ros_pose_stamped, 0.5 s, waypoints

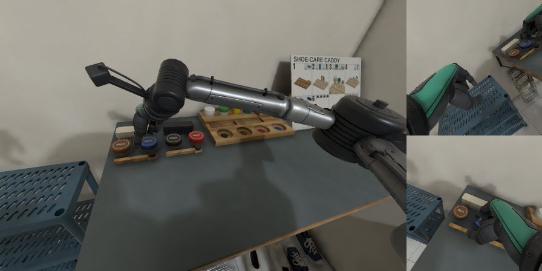R 549 33 71, -1 37 -93, 100 2 0, 11, tips 15 28 124, 15 65 125, 6 44 75, -10 40 66, -21 39 60. L 432 328 160, 23 -15 -96, -95 16 -25, 14, tips 15 -26 124, 15 -68 125, 6 -43 74, -10 -40 66, -21 -39 60. Base. Head -17 22. Camera 195 -27 325, 77 -27 -57, -29 -96 7
right_pose: {position: {x: 0.5488, y: 0.0334, z: 0.0709}, orientation: {x: -0.689, y: -0.700, z: -0.133, w: 0.134}}
right_gripper: {position: 0.0110}
right_thumb: {thumb_x: 0.0154, thumb_y: 0.0283, thumb_z: 0.1244}
right_index: {index_x: 0.0150, index_y: 0.0650, index_z: 0.1252}
right_middle: {middle_x: 0.0062, middle_y: 0.0436, middle_z: 0.0747}
right_ring: {ring_x: -0.0097, ring_y: 0.0400, ring_z: 0.0662}
right_little: {little_x: -0.0207, little_y: 0.0389, little_z: 0.0599}
left_pose: {position: {x: 0.4321, y: 0.3281, z: 0.1595}, orientation: {x: -0.633, y: 0.762, z: -0.133, w: 0.041}}
left_gripper: {position: 0.0145}
left_thumb: {thumb_x: 0.0150, thumb_y: -0.0261, thumb_z: 0.1243}
left_index: {index_x: 0.0152, index_y: -0.0678, index_z: 0.1254}
left_middle: {middle_x: 0.0064, middle_y: -0.0434, middle_z: 0.0743}
left_ring: {ring_x: -0.0100, ring_y: -0.0402, ring_z: 0.0659}
left_little: {little_x: -0.0212, little_y: -0.0389, little_z: 0.0596}
base: {forward: 0.0000, left: 0.0000, turn_left: 0.000}
head: {pan: -0.298, tilt: 0.385}

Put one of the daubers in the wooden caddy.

right_pose: {position: {x: 0.5494, y: 0.0470, z: 0.0237}, orientation: {x: -0.690, y: -0.698, z: -0.134, w: 0.136}}
right_gripper: {position: 0.0112}
right_thumb: {thumb_x: 0.0153, thumb_y: 0.0283, thumb_z: 0.1244}
right_index: {index_x: 0.0147, index_y: 0.0654, index_z: 0.1252}
right_middle: {middle_x: 0.0063, middle_y: 0.0436, middle_z: 0.0751}
right_ring: {ring_x: -0.0106, ring_y: 0.0401, ring_z: 0.0659}
right_little: {little_x: -0.0209, little_y: 0.0387, little_z: 0.0593}
left_pose: {position: {x: 0.4324, y: 0.3280, z: 0.1596}, orientation: {x: -0.633, y: 0.762, z: -0.133, w: 0.041}}
left_thumb: {thumb_x: 0.0150, thumb_y: -0.0263, thumb_z: 0.1242}
left_index: {index_x: 0.0152, index_y: -0.0680, index_z: 0.1252}
left_middle: {middle_x: 0.0064, middle_y: -0.0435, middle_z: 0.0745}
left_ring: {ring_x: -0.0100, ring_y: -0.0401, ring_z: 0.0659}
left_little: {little_x: -0.0209, little_y: -0.0389, little_z: 0.0596}
